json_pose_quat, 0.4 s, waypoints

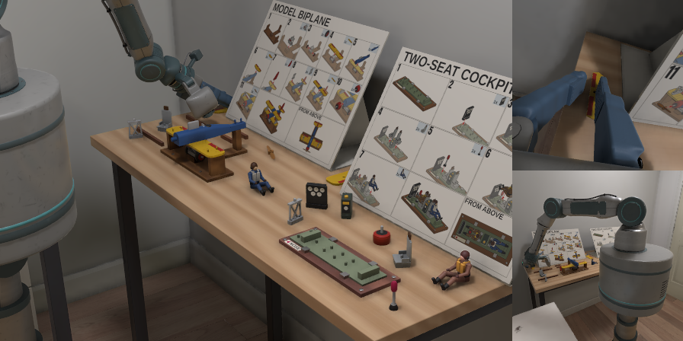R 815 148 23, 78 -28 -57, -33 -94 0, 20. Base. Camera -704 -1334 726, 68 62 -39, 66 -75 -4
{"arm": {"position": [0.815, 0.148, 0.023], "rotation": [0.080, 0.872, -0.150, 0.460], "gripper": 0.020}, "base": [0.000, 0.000, 0.000]}

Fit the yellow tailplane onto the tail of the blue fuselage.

{"arm": {"position": [0.768, 0.159, 0.020], "rotation": [0.081, 0.874, -0.150, 0.454]}}
